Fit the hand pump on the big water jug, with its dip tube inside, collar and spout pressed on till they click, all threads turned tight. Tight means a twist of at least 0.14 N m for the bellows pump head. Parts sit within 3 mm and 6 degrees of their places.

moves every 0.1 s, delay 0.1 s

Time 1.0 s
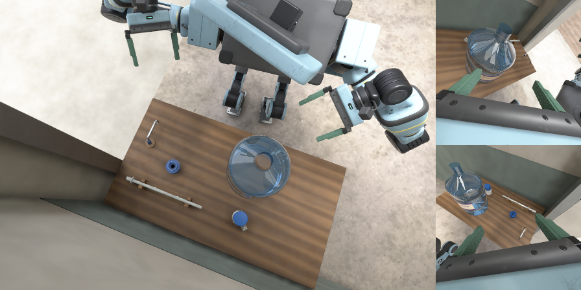C576 R455665353512562423408478468110e407689425 L566679312421557477452467581110e658704309

hold
R500498500 L500498500
R500495501e500495501 L500495501e501494502
R500490501e500491502 L500490501e503489504
R500486501e501486503 L500486501e503485506
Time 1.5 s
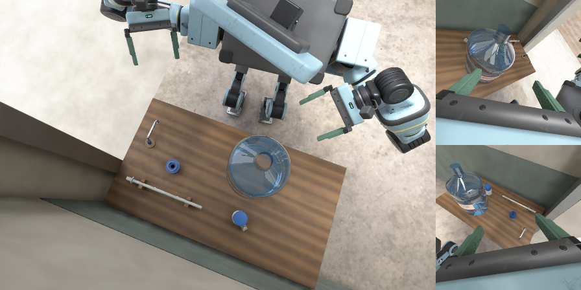C576 R455663353512562423408478468110e407687426 L566677312421557477452467581110e658703309

R500483501e501482504 L500483501e503483507
R500479501e501478505 L500479500e503479508
R501476500499500500500e502474507 L501476500499500500500e503476507
R501473500e503470510 L501473500e501474504
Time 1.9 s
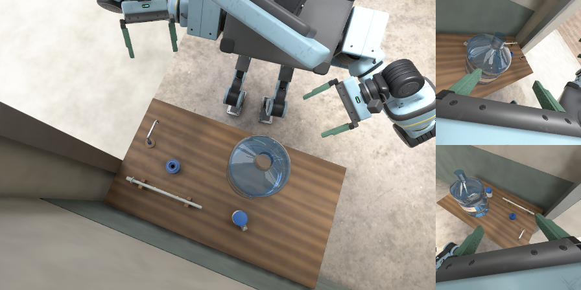C576 R455654354512562422408478468110e408679428 L566668313421557477452467581110e659695312

R500476500e503473509 L500475500e500476503
R499479500e502476507 L499479500e500480504
R500482500e501480504 L500483500e501483505
R500481500e501479504 L500482500e502482505
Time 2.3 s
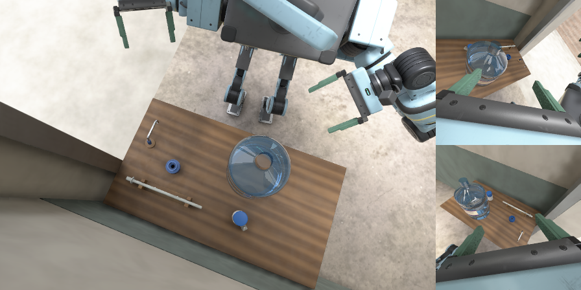C576 R455644354512562422408477468110e409667432 L566658313421557476452468582110e659684314

R500480500e502477506 L500479500e501480504
R500481500e502478506 L500480500e500481503
R500482500e502479505 L500482500e501482504
R500482499e501479504 L500482499e501482504
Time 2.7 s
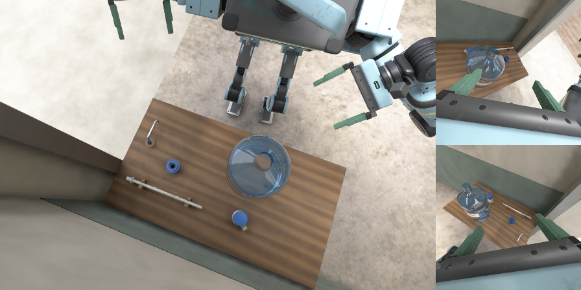C576 R455635354512562422408477468110e409657434 L566649313421557476452468582110e660676315

R500480500e501477504 L500480499e501480504
R499479500e502476505 L500479500e501479503
R499480500e502477505 L500480500e501480503
R500480500e502477505 L500480500e500480503
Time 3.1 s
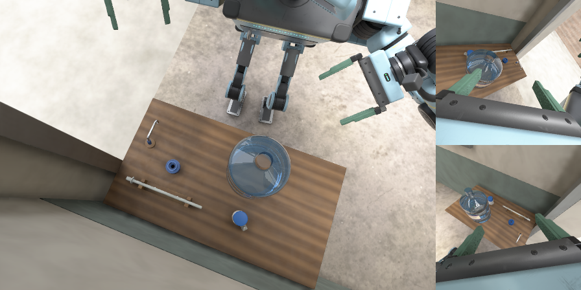C576 R455627354512562422408477468110e410647437 L566641313421557476452468582110e660667317

R500478500e502475504 L500479500e500479502
R500480500e502477504 L500480500e500480502
R500481500e502478505 L500480500e500481502
R500480500e502477504 L500480500e500480503
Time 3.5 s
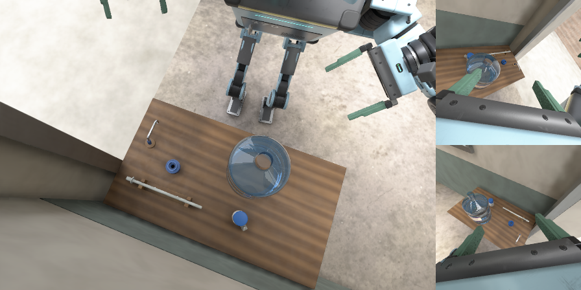C576 R455617354512562422408478468110e411637439 L566631312421557476452468582110e660658318

R500479500e502476504 L500479500e501479503
R500479500e502475505 L500479500e501478503
R500478500e502475505 L500479500e501478503
R500479500e502475505 L500479500e500479503
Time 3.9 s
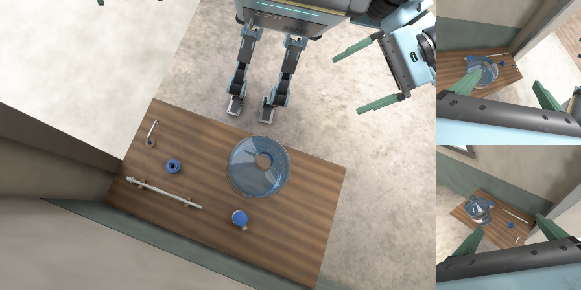C576 R455608354512562422408477468110e412626441 L566622312421557476452468582110e660649319

R500479500e502475505 L500479500e501479504
R500480500e501477504 L500480500e502479505
R500485499e500481502 L500484499e504481507
R500489499e499486500 L500489499501500500500e504486506
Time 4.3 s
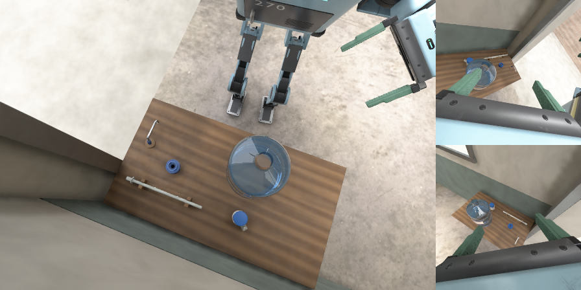C576 R455599354512562422408478468110e413615444 L566613313421557476452468582110e660639321

R499493499501500500500e500491500 L500494499e502492504
R499499499501500500500 L499499499e500497501
hold
hold
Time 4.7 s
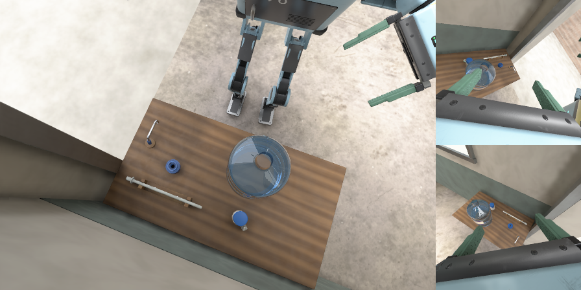C576 R455597353512562423408478468110e412612444 L566611312421557477452467581110e662635323

hold
B503500499
B514499495
B529498490
B543498485
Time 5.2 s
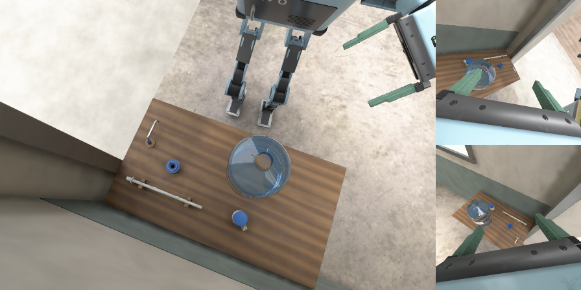C576 R454596353511562422408477469110e412612442 L565610311421557477453467582110e660635320

L498502494 B551498482
B554497481
B550497482
R500499502 B540497485
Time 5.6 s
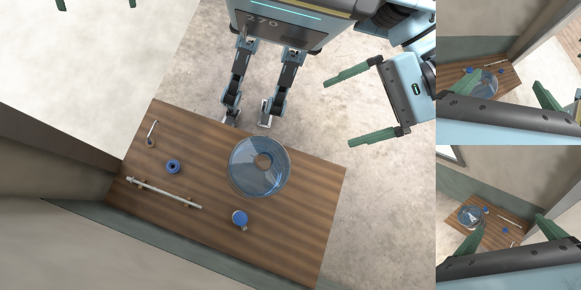C576 R444597337507562422406478473110e406612430 L552611289420557482457467584110e648635295

B527498490
B512500496
hold
hold
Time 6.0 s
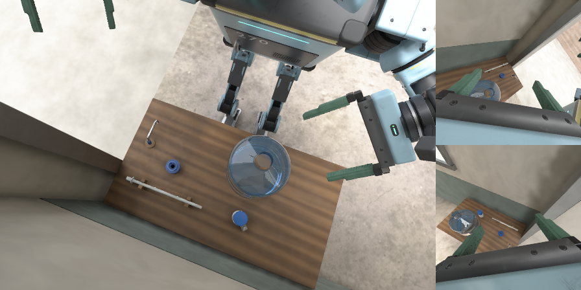C576 R436597327505563422405478476110e403611422 L543611276420557484460467585110e640635279

hold
hold
hold
hold
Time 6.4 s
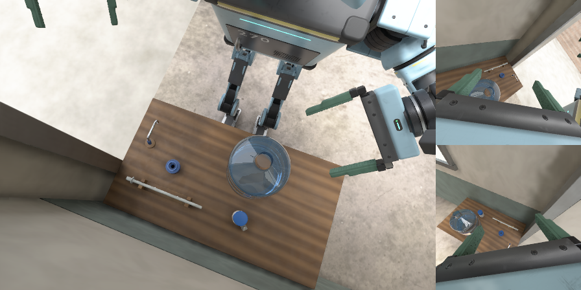C576 R437597329505562422405478476110e403611423 L544611278419557484460467585110e641635280

hold
hold
hold
R498507497501501499480
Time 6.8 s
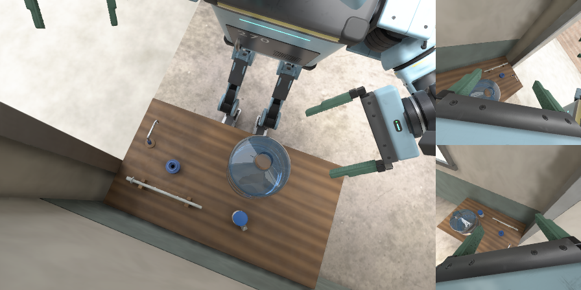C576 R437597329505562422405478476110e403611422 L544611278419557484460467585110e640635280

R495517494
R491530490502503498500
R488541485503504497500
R488548482504505497500
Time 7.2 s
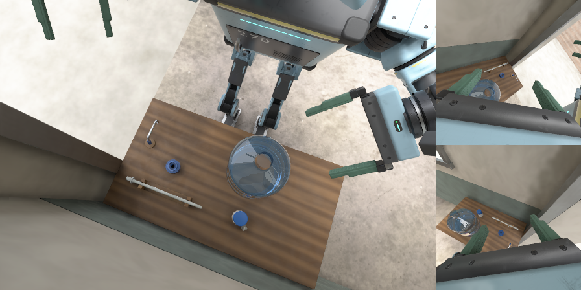C576 R435604326504563423404480478090e401619418 L544611278419557484460467585110e640635280

R490550481505506497500
R493550480505506496500
R496550478504506496500
R499550477504506497500
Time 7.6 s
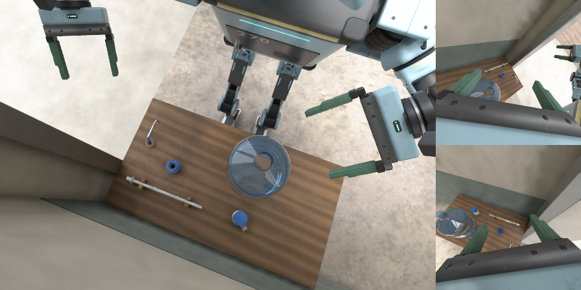C576 R431625317502568427402487485090e400636410 L544611278419557484460467585110e640635280

R503549476504506497500e500505493
R507547476504506496500e501515480
R511546475504506496500
R516546474504506497500
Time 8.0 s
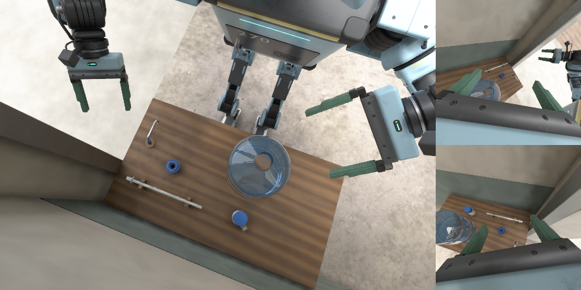C576 R432647307499573431400493494090e400642405 L544610278419557484460467585110e640635280

R519545475504505498500
R521545477504505498500
R522545479503505497500
R523545481503505497500
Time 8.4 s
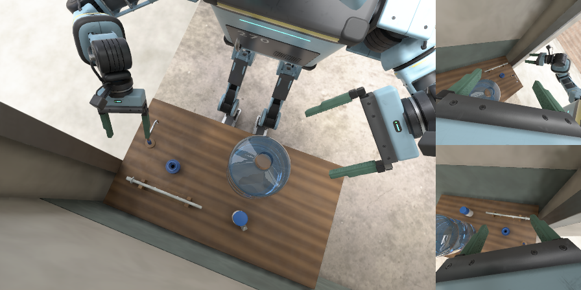C576 R439668296497577436400498502090e405658390 L544611278419557484460467585110e640635280

R523546483503505498500e522533479
R522547486502505499500e523532485
R521549489502504499500e521528492
R517550492502503499500e520524498
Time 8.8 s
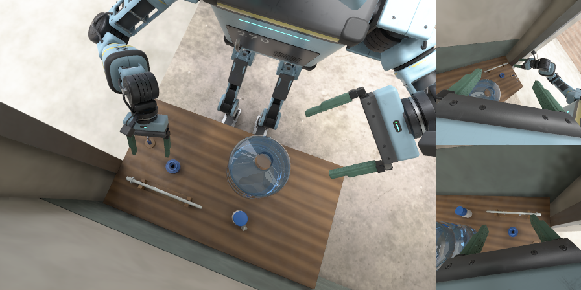C576 R449688288495580440400501510090e414672382 L544611278419557484460467585110e640635280

R514551496501503500500
R510553499501503500500
R506554502501502500500
R502553504
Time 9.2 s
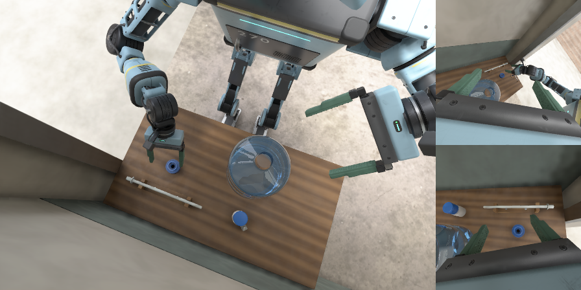C576 R455711286493582443401501515090e422682382 L544611278419557484460467585110e640635280

R498553506500501501500
R495551508500502501500e512512515
R494547509e511511514
R495534508e507507510
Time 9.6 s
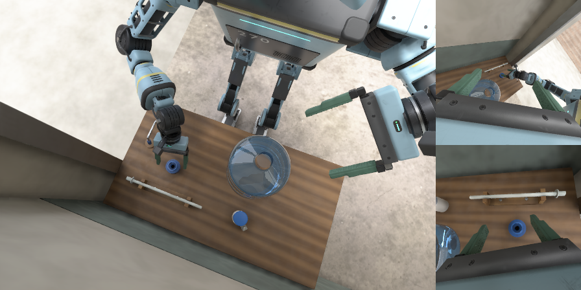C576 R455735288490582443402500517090e427688388 L544611278419557484460467585110e640635280

R496521505
R498510502
hold
hold
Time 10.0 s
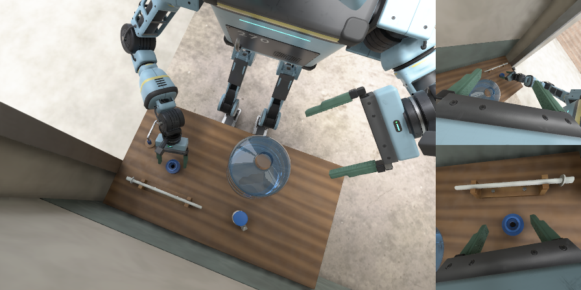C576 R453746290490582443402500518090e429690391 L544611278419557484460467585110e640635280

hold
R498505499500500500490
R496511497500500500484
R496519496
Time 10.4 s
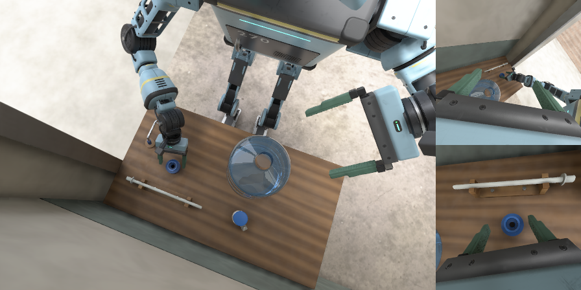C576 R453747290490582443402500518082e429690391 L544611278419557484460467585110e640635280

R496524497
R497524498
R499522499
R500516500
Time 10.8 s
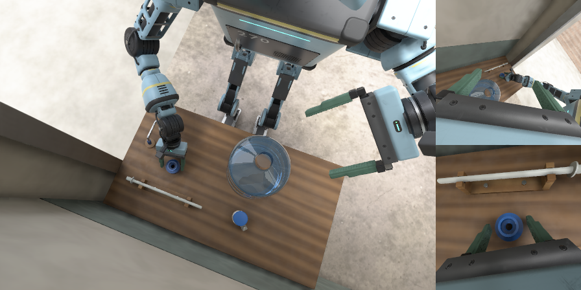C576 R451757289490582443402500518074e432692390 L544611278419557484460467585110e640635280

R500509500
R500504500
hold
hold
R500501500501500501460
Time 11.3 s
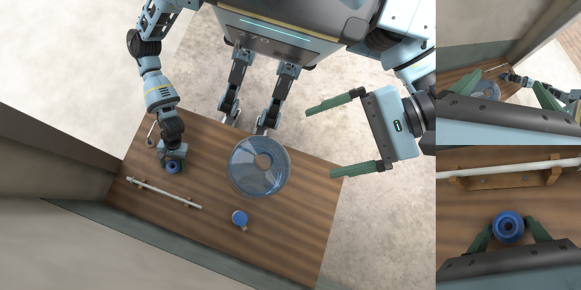C576 R451761289490581443402501518074e433693389 L544611278419557484460467585110e640635280

R500501500501500501460
R499502500500500500460
R497501500500501500460
R498502501501501501490
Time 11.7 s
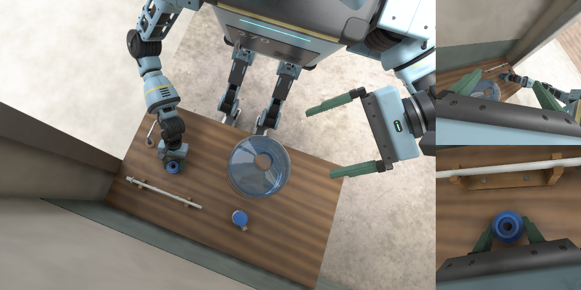C576 R451761289491582443402501518058e433693389 L545611278419557484460467585110e640635280

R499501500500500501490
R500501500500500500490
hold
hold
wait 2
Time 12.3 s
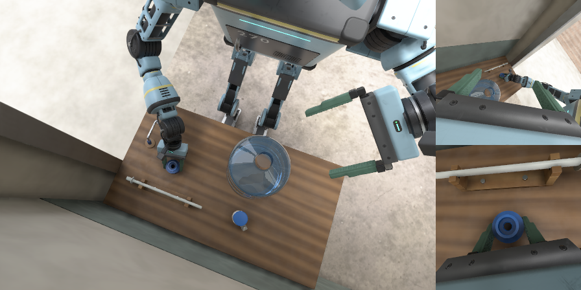C576 R451761289490582443402501518058e433693389 L544611278419557484460467585110e640635280

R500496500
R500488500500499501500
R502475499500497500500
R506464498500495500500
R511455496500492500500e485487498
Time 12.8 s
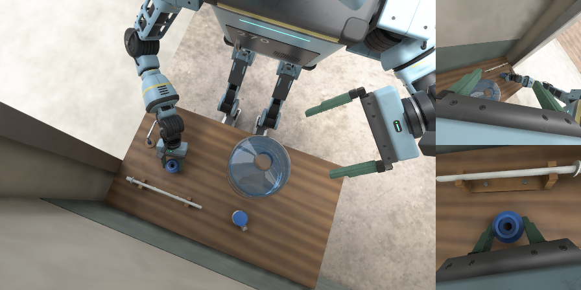C576 R451755289491582443401500516058e431691389 L544611278419557484460467585110e640635280

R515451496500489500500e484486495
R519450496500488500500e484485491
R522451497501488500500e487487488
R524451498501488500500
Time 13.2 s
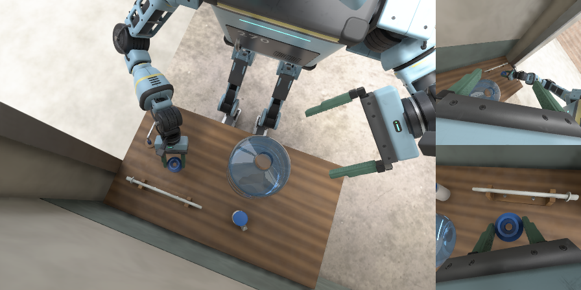C576 R458734287499582442400500501058e424685387 L544611278419557484460467585110e640635280

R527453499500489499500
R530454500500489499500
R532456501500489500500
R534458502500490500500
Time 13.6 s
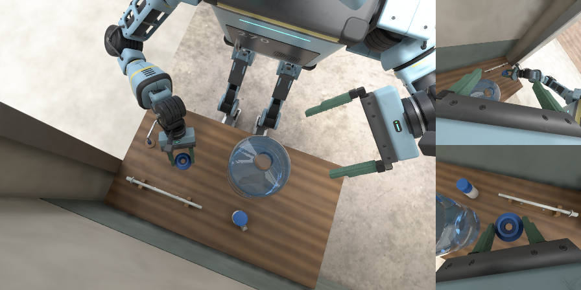C576 R470713287510582443401500483058e420680380 L544611278419557484460467585110e640635280

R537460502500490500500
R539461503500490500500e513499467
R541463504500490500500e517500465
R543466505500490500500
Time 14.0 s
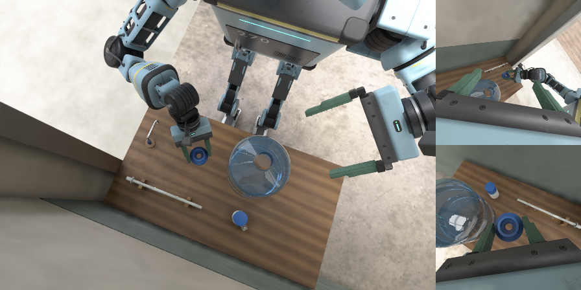C576 R486695289518582446405500468058e424678367 L544611278419557484460467585110e640635280

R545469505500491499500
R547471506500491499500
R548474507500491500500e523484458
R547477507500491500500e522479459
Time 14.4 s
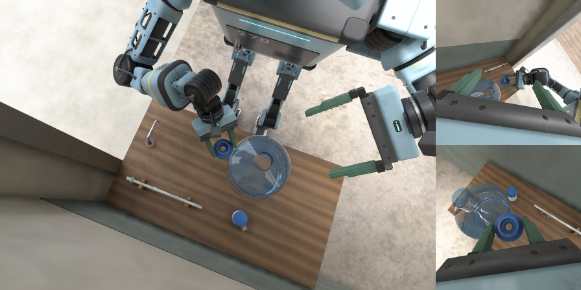C576 R506681292526582449411500455058e434677350 L544611278419557484460467585110e640635280

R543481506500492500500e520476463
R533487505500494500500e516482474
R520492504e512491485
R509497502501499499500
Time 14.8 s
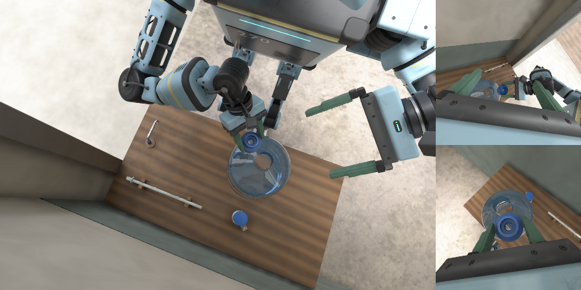C576 R524673294531582452417499445058e443668334 L544611278419557484460467585110e640635280

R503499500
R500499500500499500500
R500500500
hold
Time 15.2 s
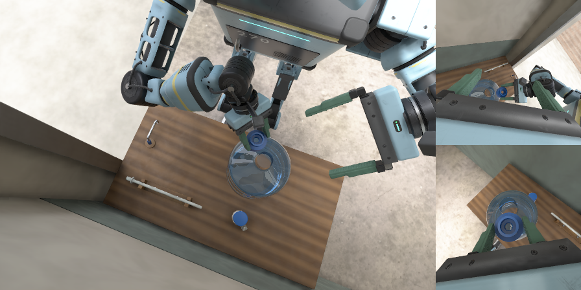C576 R526672295533582453418500443058e444667333 L544611278419557484460467585110e640635280

hold
hold
R503500495
R506500489
R511500480499500500500
